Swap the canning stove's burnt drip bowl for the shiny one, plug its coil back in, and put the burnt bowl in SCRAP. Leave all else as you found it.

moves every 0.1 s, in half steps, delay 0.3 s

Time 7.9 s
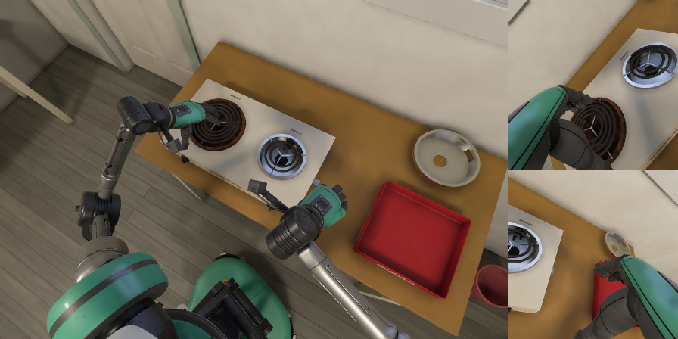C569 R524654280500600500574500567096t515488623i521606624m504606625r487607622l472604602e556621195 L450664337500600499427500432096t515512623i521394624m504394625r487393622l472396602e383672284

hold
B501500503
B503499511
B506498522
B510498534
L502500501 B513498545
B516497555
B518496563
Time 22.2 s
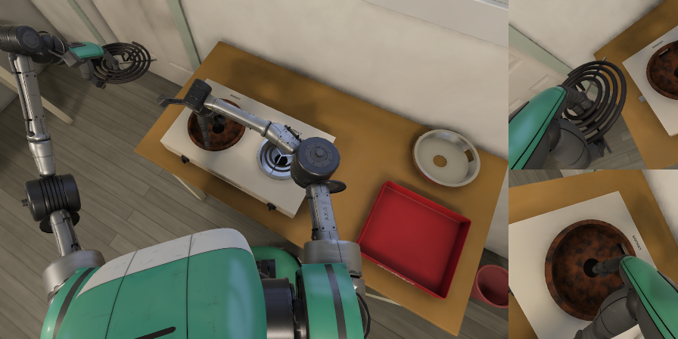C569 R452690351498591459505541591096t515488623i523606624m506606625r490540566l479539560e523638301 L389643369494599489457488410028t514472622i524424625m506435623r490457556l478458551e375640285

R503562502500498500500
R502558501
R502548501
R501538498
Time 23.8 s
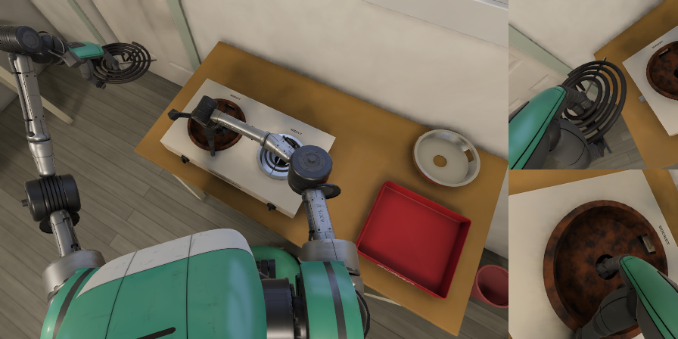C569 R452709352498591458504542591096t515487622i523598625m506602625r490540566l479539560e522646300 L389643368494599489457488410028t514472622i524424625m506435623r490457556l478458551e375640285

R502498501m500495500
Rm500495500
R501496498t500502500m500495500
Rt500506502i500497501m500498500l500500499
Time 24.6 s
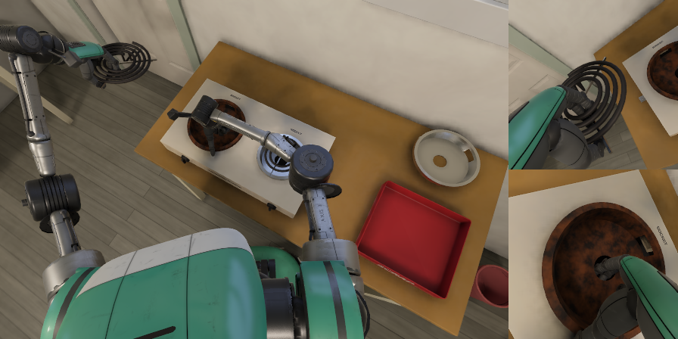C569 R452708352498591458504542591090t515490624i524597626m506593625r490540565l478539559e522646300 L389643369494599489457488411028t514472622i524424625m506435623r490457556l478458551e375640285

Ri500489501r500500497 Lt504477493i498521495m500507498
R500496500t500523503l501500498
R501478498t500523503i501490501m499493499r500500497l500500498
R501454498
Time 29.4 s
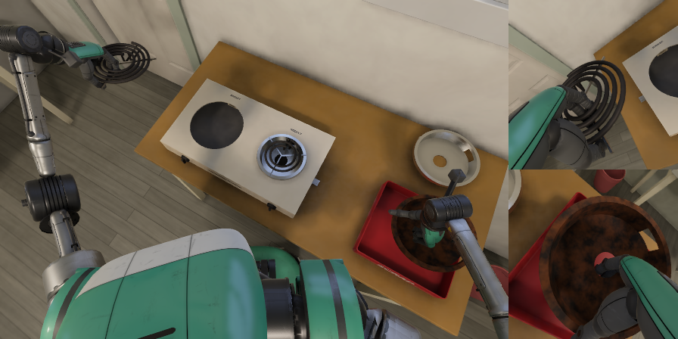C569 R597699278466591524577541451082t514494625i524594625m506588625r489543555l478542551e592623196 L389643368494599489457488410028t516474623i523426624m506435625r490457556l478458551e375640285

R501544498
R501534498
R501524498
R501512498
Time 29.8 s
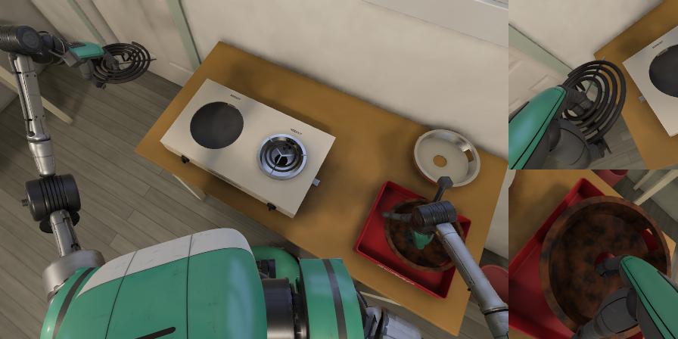C569 R597709278466591525577542451082t514494625i524594625m506588625r489543555l478542551e593624199 L389643369494599489457488411028t514473622i523426624m506435625r490457556l478458551e375640285

hold
hold
hold
R497500501496500491500t501509502i501495501m499497500
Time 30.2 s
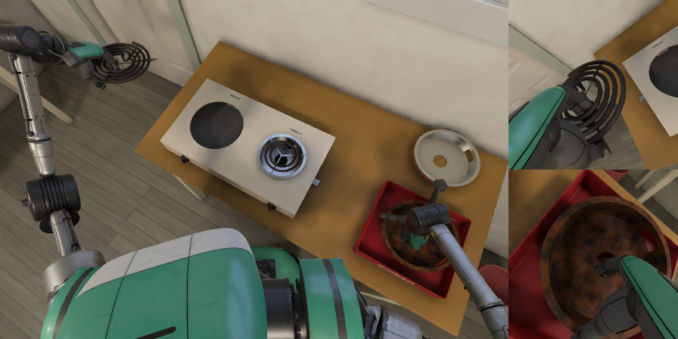C569 R597713278467591525577542451082t514494625i524594625m506588625r489543555l478542551e593624200 L389643369494599489457488410028t514473622i523426624m506435625r490457556l478458551e375640285

R496500502491500483500t500499500i500500501m500499500
R495502504488500481500i500501500m500501500
R496504502488502481500t500499500i500501500m500502500
R497504501488502481500i500502500m500503500
R498504499488500484500t500499500i500502500m500503500
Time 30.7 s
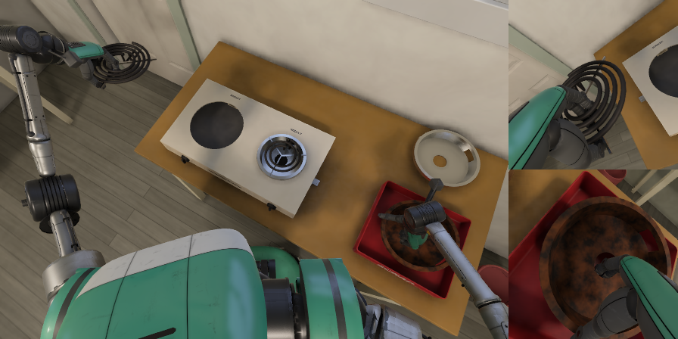C569 R596713278473594522579535450085t515492624i524596626m506588625r489543555l478542551e595624204 L389643368494599489457488410028t514473622i523426624m506435625r490457556l478458551e375640285

R501502498491500488500t500499500i500509499m500513500r500498504l501499503
R501502498495500493500t500498499m500519499 Lm500507497
R501500498499500495500m500518499r500498507l501498506
Rm500505499r500500504
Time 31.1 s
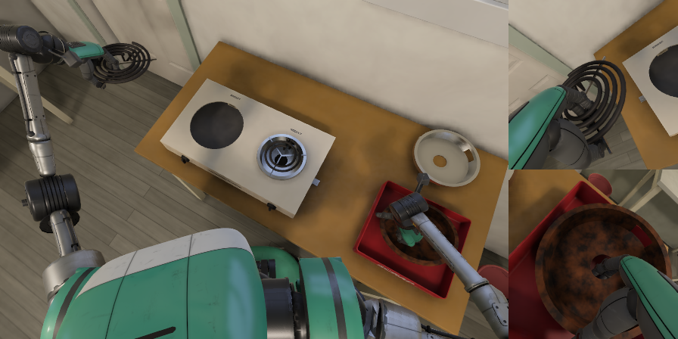C569 R596714278483597515582522447090t515490624i524598626m506592626r489543555l478542551e597625209 L389643369494599489457488411028t514473622i523426624m506435625r490457556l478458551e375640285

Rm500497500r500500504l500500503
Rl500500502
Rr500500502
R500488500t500509502i500494501m500494501r500499502l501499502
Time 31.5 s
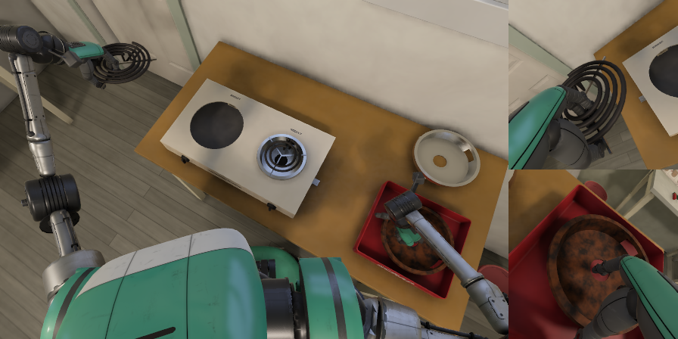C569 R597714278487598513583518447096t515488623i524604625m506611625r490541562l479539557e597625211 L389643369494599489457488411028t514473622i524426624m506436624r490457556l478458551e375640285

R500466500497500501500t500514502i500489501m500488501
R500444500t500514501i500490500m500488500e495500476
R503430499496500502500m500489499r500500501
R507430504498506503500i500493499m500489500
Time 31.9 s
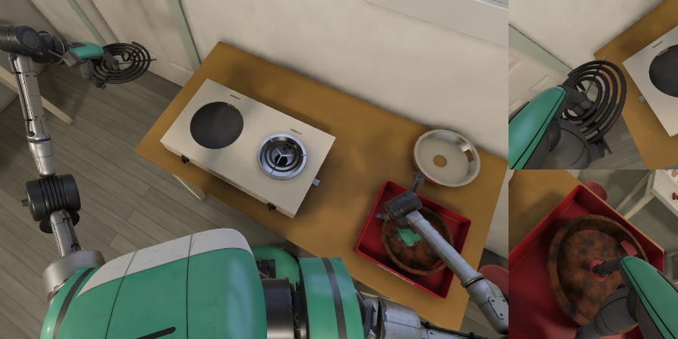C569 R597713278487598513583518447094t514492624i524599626m506603626r490541565l479539559e597625210 L389643369494599489457488411028t514473622i524426624m506436624r490457556l478458551e375640285

R517438514500520504500i500490500m500488500
R525454524502530504500t500501498i500489500m500488500
R531472530502536504500t500507500i500489500m500488500
R532486528505538503500t500512500i500488500m500488500
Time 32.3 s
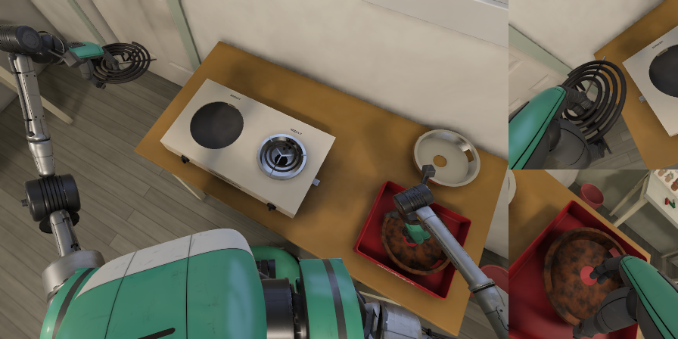C569 R597700279486598511581518444068t515505625i524589626m506588625r490540566l479539560e596625207 L389643368494599490457488410028t514473622i524426624m506436624r490457556l478458551e375640285

R532492528505540503500t500511500i500490500m500495500
R532492528505540503500t500510500m500495500
R532490528505540503500t500502500i500499500m500499500
R532492528506538501500t501504499i500496499m500494499r500500499l500501499
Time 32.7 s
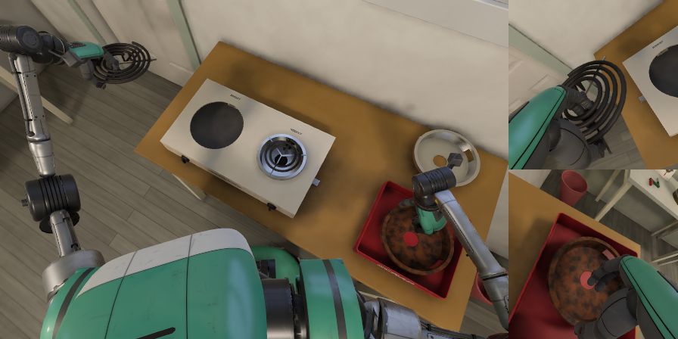C569 R603694285487598517564522426045t515513625i524574626m506573625r490540566l479539560e598627213 L389643369494599489457488411028t514473622i524426624m506436624r490457556l478458551e375640285

R531492527506538501500t500502500i500499500m500499500r501500500l500501500
R530490529506540501500t500505500
R531490530506540501500t500502500i500499500m500501500
R531492530506538501500t501510499i500496499m500496499r499500498l500500499
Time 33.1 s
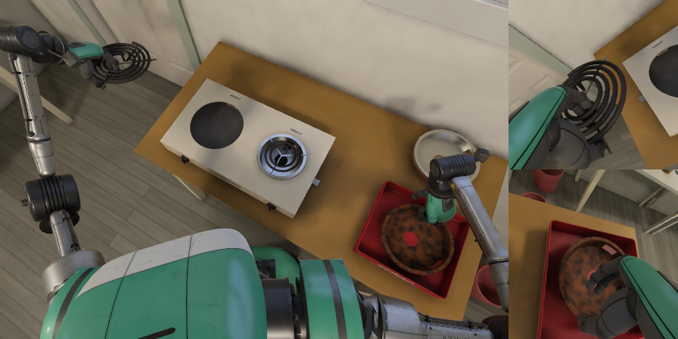C569 R610693291490597524541526413034t515520624i524569625m506568625r490540566l479539559e599628219 L389643369494599489457488410028t514473622i524426624m506436624r490457556l478458551e375640285

R531492530504538500500t500502500i500501500m500501500r499500500l500499500
R530490529504540500500i500502500m500501500
R530490529507540500500r500500501
R530492529507540500500
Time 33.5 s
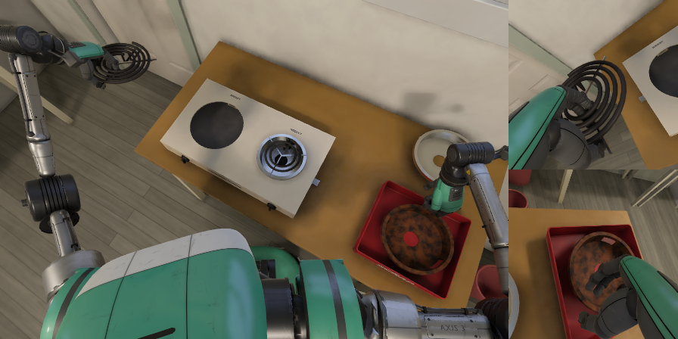C569 R616691297496595530515530406026t516526624i524566625m506567625r490540565l479539559e599630226 L389643369494599489457488410028t514473622i524426624m506436624r490457556l478458551e375640285

R531492530505538499500
R531490530505538499500
R531490530506538497500
R530490529506540497500
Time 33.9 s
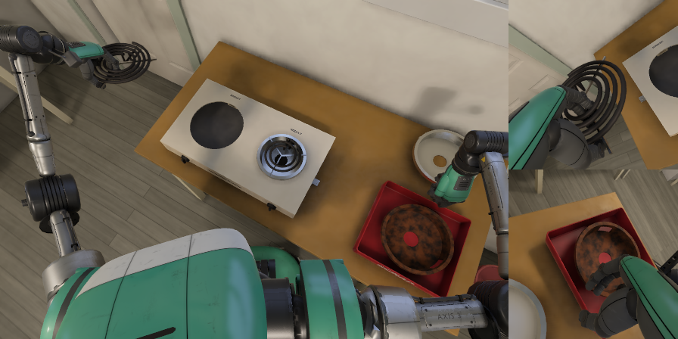C569 R623689303505594533489533406030t515524624i524569625m506569625r490540566l478539560e599632233 L389643368494599490457488410028t514473622i524426624m506436624r490457556l478458551e375640285

R530492529508540498500
R530492529507538500500
R528492528505534499500
R518492520504524498500
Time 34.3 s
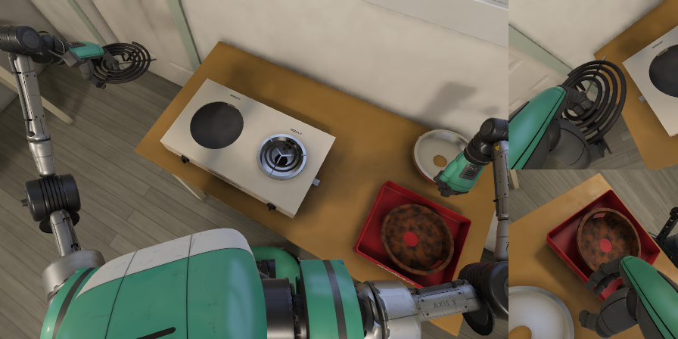C569 R629688308514593534468536413030t515524624i524569625m506569625r490540566l478539560e599633239 L389643369494599489457488410028t514473622i524426624m506436624r490457556l478458551e375640285

R508496509
R502498501501504498500
hold
hold
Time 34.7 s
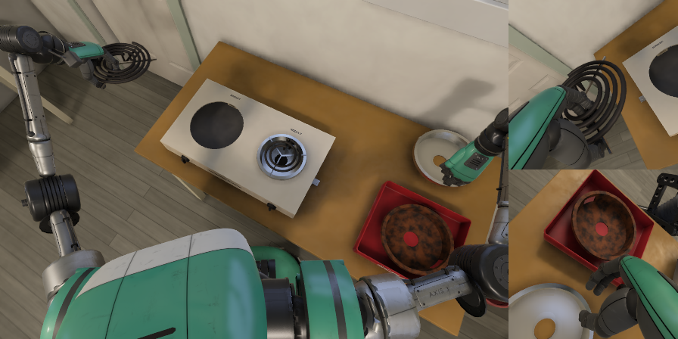C569 R634686314523592533448540424030t515524624i524569625m506569625r490540566l478539560e597634246 L389643369494599489457488411028t514473622i524426624m506436624r490457556l478458551e375640285

R501520498
R501540498
R499560497
R498568496501500503500
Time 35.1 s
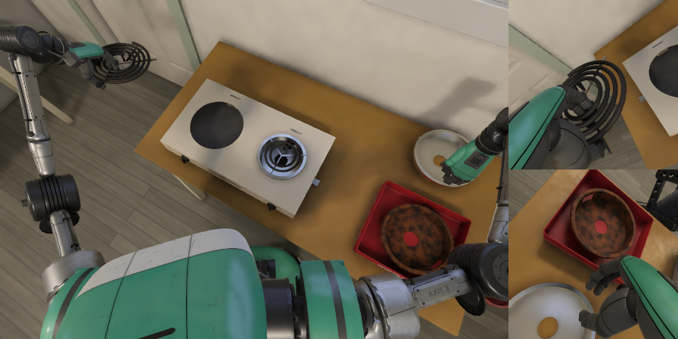C569 R634686314524592533447540425030t515524624i524569625m506569625r490540566l478539560e597634246 L389643368494599489457488410028t514473622i524426624m506436624r490457556l478458551e375640285

R498570496
R499564497
R499558497
R499552497
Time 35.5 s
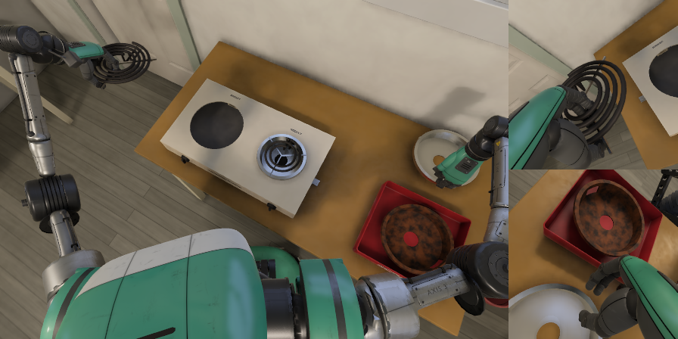C569 R634697314523592532447540425030t515524624i524569625m506569625r490540566l478539560e597636246 L389643369494599489457488411028t514473622i524426624m506436624r490457556l478458551e375640285

R501546498
R500538500
R500532500
R499526497e499500506
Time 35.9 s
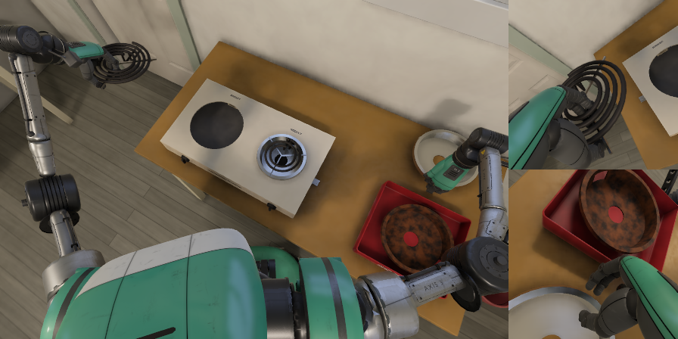C569 R634710314523592533447540425030t515524624i524569625m506569625r490540566l478539560e596639248 L389643369494599489457488411028t514473622i524426624m506436624r490457556l478458551e375640285

R498516499
hold
hold
hold
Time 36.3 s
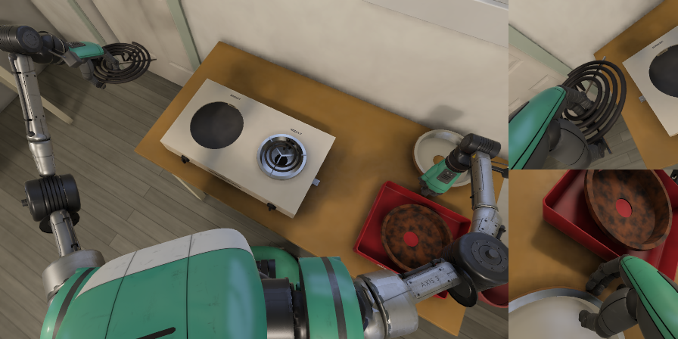C569 R634716314523592532447540425030t515524624i524569625m506569625r490540566l478539560e596640250 L389643369494599489457488411028t514473622i524426624m506436624r490457556l478458551e375640285

R503500502t500503500i500499500m500498500
R504498505t500506500i500497500m500496500
R504498505m500496500
R502498504t500505500i500497500m500496500
R502498501t500504500i500497500m500496500
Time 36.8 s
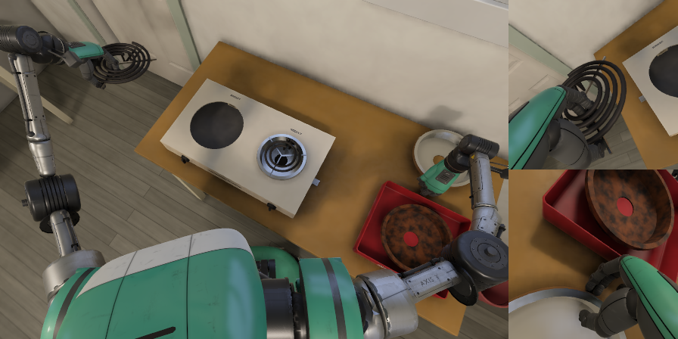C569 R634717314523592533447540425026t515527624i523567625m506567625r490540566l478539560e596640251 L389643368494599489457488410028t514473622i524426624m506436624r490457556l478458551e375640285

R502498501t500504500i500497500m500496500
Rt500504500i500497500m500496500
R502498501t500504500i500496500m500495500 Lt504477494
Rt500504500m500495500
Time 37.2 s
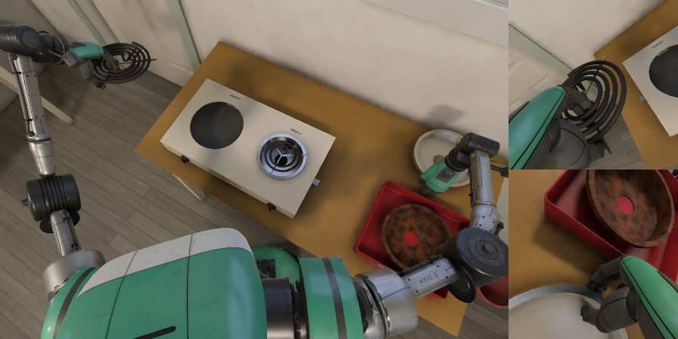C569 R635717315523592533447540425015t515533624i523563625m506562625r490540566l478539560e595640251 L389643369494599489457488411028t514473622i524426624m506436624r490457556l478458551e375640285

Rt500504500i500496500m500495500
R500498500t499504500i500496500m500495500
Rt499504500i500496500m500495500
Rt499500500i500496501m500500499
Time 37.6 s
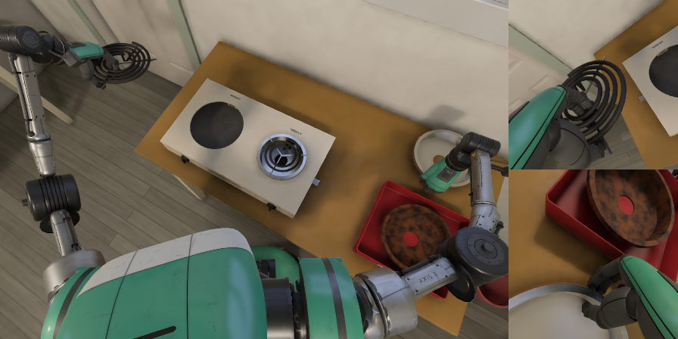C569 R635716315523592533447540425006t516537624i524559625m506556625r490540566l478539560e595640252 L389643369494599489457488411028t514474623i524426624m506436624r490457556l478458551e375640285

Rt500500499i500496500m500501499
Ri500495500
Rt501509498i499498499m500496499
Rt501516496i499496498m500493498r500500497l501501498
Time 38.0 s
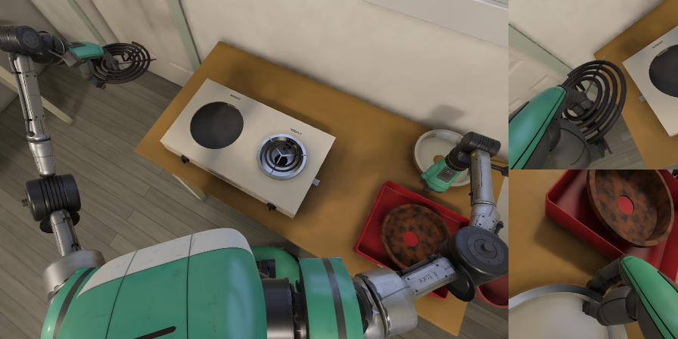C569 R635716315523592533447540425003t515538625i524555626m506555625r490540566l478539560e595640252 L389643369494599489457488411028t514474623i524426624m506436624r490457556l478458551e375640285

Rt502521493i498493496m499491496
R501498498t502518493m499491496r500500497l501501497
R501486498t502518493i498491496r500500497
R501464498i498492497m499490496l501500498
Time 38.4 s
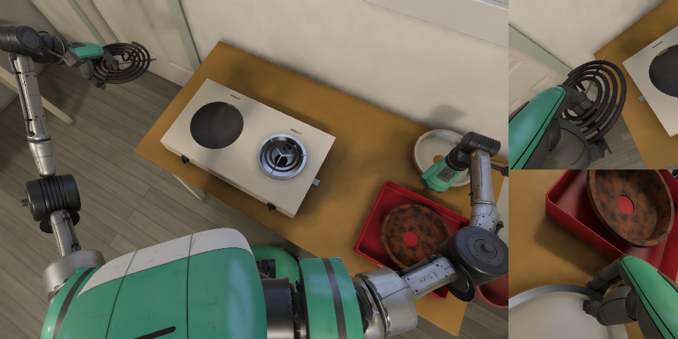C569 R635716315523592533447540425000t515540625i524554625m507554625r490540564l479539558e595640252 L389643368494599489457488411028t514474623i524426624m506436624r490457556l478458551e375640285

R500442500r500500497l500500498
R500426500
R480424502501496498500r500501497l500500498
R449434508501492498500
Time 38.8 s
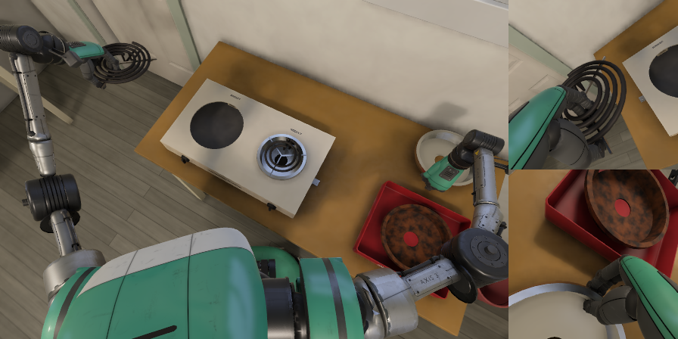C569 R635712315522592532447539425000t515540625i523554625m506554625r490540561l479540556e595639251 L389643369494599489457488411028t514474623i524426624m506436624r490457556l478458551e375640285

R417452512500488500500r500501497l500501498
R398466517500484500500
R388476518500482500500
R385478519500482500500t501518493r500501499l500501499
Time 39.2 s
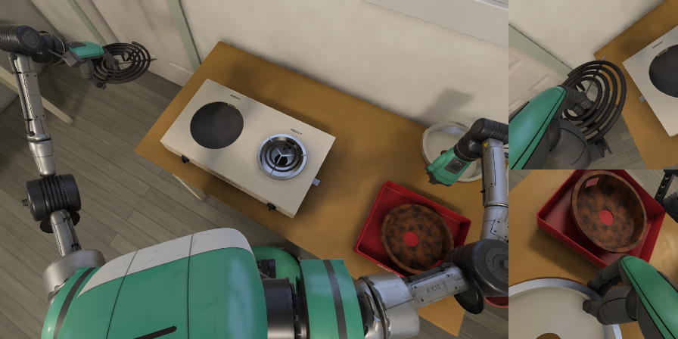C569 R628699316522592533450540423000t515540625i523555625m505553625r490541558l479540553e597636247 L389643369494599489457488411028t514474623i524426624m506436624r490457556l478458551e375640285

R383480518499484502500
R385480519499484502500
R385480519499482502500
R386478517500482500500
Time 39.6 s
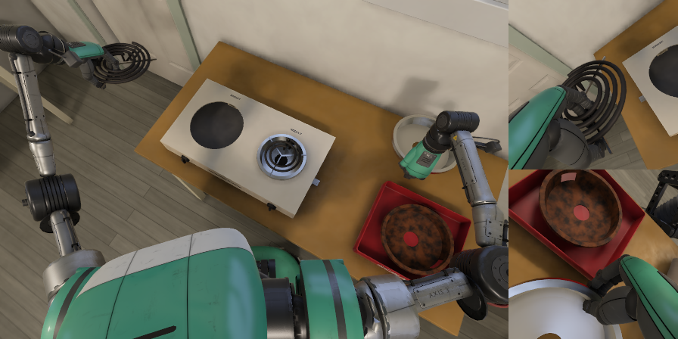C569 R603693321517592535460539417000t515540625i523555625m505553625r490542556l478541552e598635245 L389643369494599489457488411028t514474623i524426624m506436624r490457556l478458551e375640285

R386478517502482501500e490500533
R386478517501484503500e486500540
R385478519499484502500e481500549
R385480519500484500500e476502558
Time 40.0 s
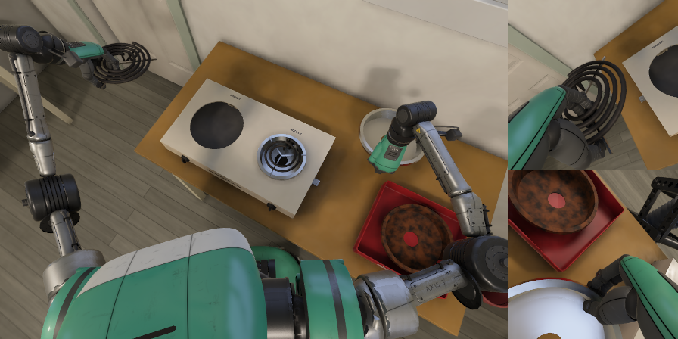C569 R583690324513592536469538413000t515540625i523554625m505553625r490542556l478542551e596635249 L389643369494599489457488411028t514474623i524426624m506436624r490457556l478458551e375640285

R387482520500482500500t500518493m500491495r499501499l500500499e472502560
R388482518500482500500
R386482517500482500500 L501494498503500499500
R384482516502482501500
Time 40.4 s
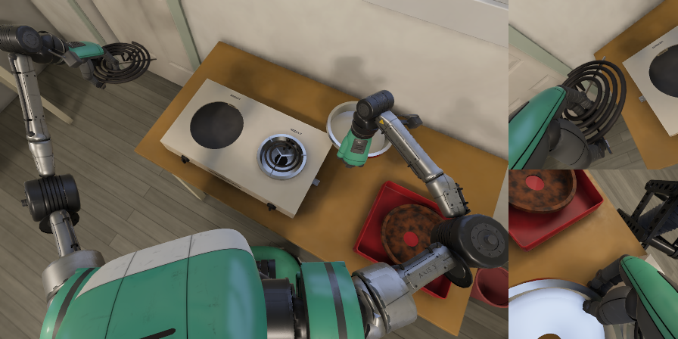C569 R560686328509593536479537410000t515540625i523554625m505553625r490542556l478542551e593635259 L389643368494599489457488411028t514474623i524426624m506436624r490457556l478458551e375640285

R384484516501482503500 L499496497
R385486519499484502500
R387488520500484500500e434494566
R385490519502482501500e429478563
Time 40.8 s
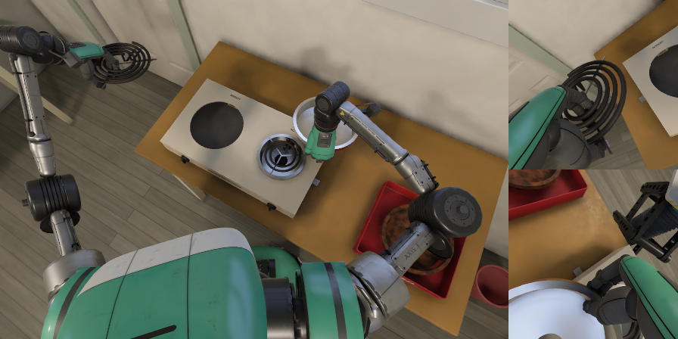C569 R536683332504593536491537407000t515540625i523554625m505553625r490543555l478542551e585636272 L389643368494599490457488410028t514474623i524426624m506436624r490457556l478458551e375641285

R385492519502482501500e422476559
R385496519500482500500e415486555
R385498519500482500500e409492549
R384502516502482501500e406482543
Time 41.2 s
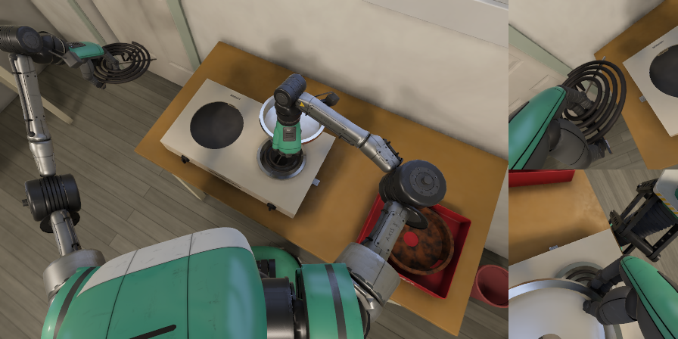C569 R513681336499593536502536407000t515540625i523554625m505553625r490543555l478542551e571635286 L389643369494599490457488410028t514474623i524426624m506436624r490457556l478458551e375641285

R385502519502484501500e401480535
R386506517502484501500t499518493i499492497m500490494e395488529
R388508518502484501500
R393508517502482501500
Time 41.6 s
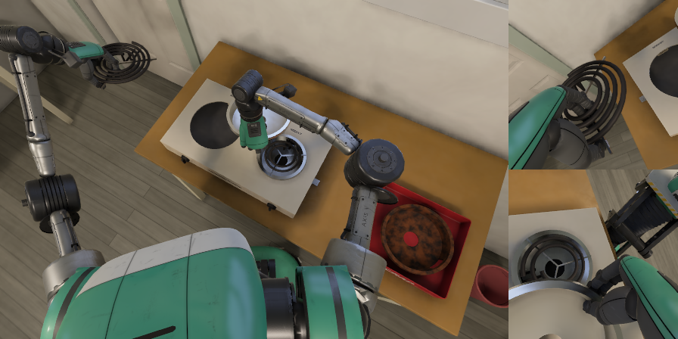C569 R486682341495594534515535407000t515540625i523554625m505554625r490543555l478542551e547631298 L389643369494599490457488410028t514474623i524426624m506436624r490457556l478458551e375640285

R410508515502486501500
R434510510502490501500
R462510506502494501500
hold
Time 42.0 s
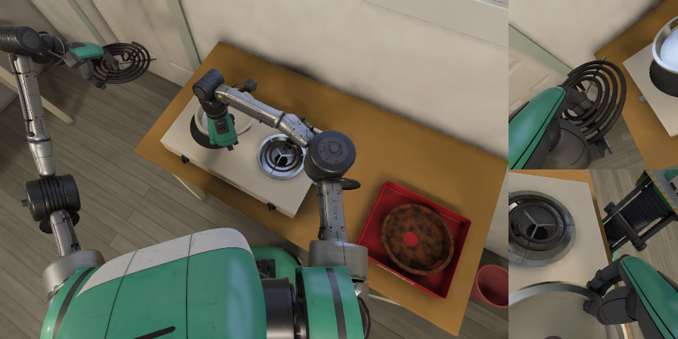C569 R465684344491594533525534409000t514540625i524553625m506554625r490543555l478542551e525631301 L389643369494599490457488410028t514474623i524426624m506436624r490457556l478458551e375641285

hold
hold
hold
hold
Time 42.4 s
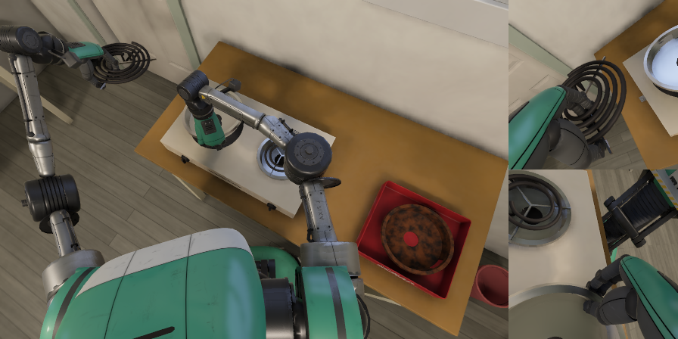C569 R460685345491594532527534410000t514540625i524553625m506554625r490543555l478542551e519632301 L389643369494599490457488410028t514474623i524426624m506436624r490457556l478458551e375641285

R498498499502500501500
R502504501499496502500
R504516505492490502500
R504528505490490501500
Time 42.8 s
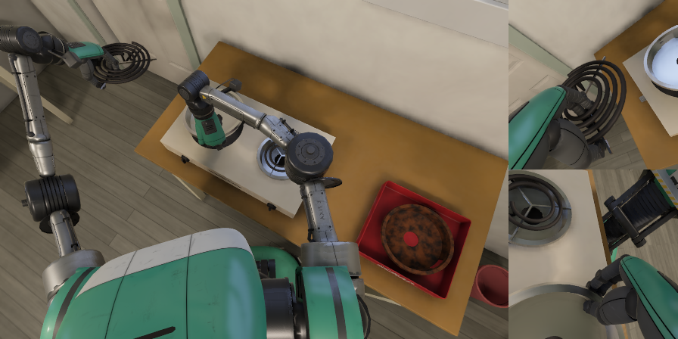C569 R460685345490594533527534410000t514540625i524553625m506554625r490543555l478542551e519632301 L389643369494599490457488410028t514474623i524426624m506436624r490457556l478458551e375641285

R502534504
R500534500502498501500
R501532498
R502528497506498501500
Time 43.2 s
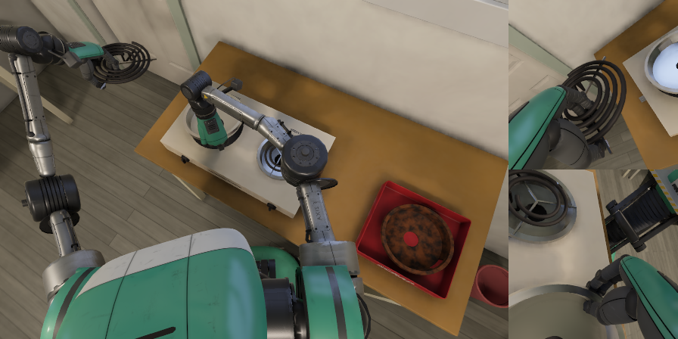C569 R460690346488596527531529410000t514540625i524553625m506554625r490543555l478542551e517633301 L389643369494599490457488410028t514474623i524426624m506436624r490457556l478458551e375641285

R502524497510500503500
R500522496510500503500t501518493i498494498m499489494
R503520495510500503500
R500516496508500502500
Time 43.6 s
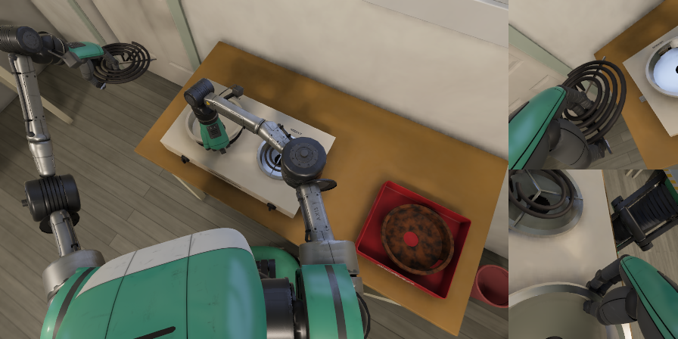C569 R460697346487594530532533411000t514540625i524554625m506554625r490543555l478542551e518637301 L389643369494599490457488410028t514474623i524426624m506436624r490457556l478458551e375641285

R502506497505500503500
hold
hold
hold
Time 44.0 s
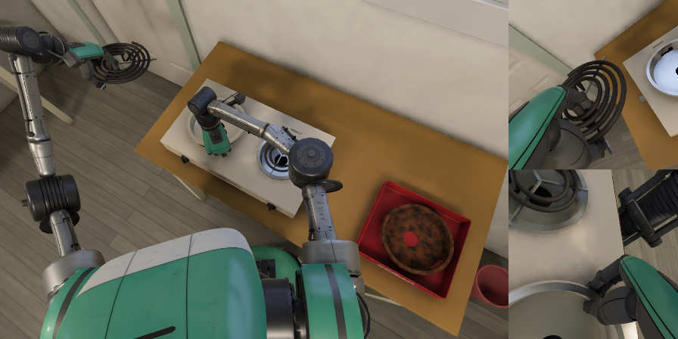C569 R461700346486593534531537413000t514540625i523554625m506554625r490543555l478542551e521638301 L389643369494599490457488410028t514474623i524426624m506436624r490457556l478458551e375641285

hold
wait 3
R499496497500500500500t500509497i500497499m500494497 Lt503478495
Rt500499500i500499500m500499500 Lt502479495i498518496m500506498
R502496497i500501500m500501500 Lt502480495m500505498
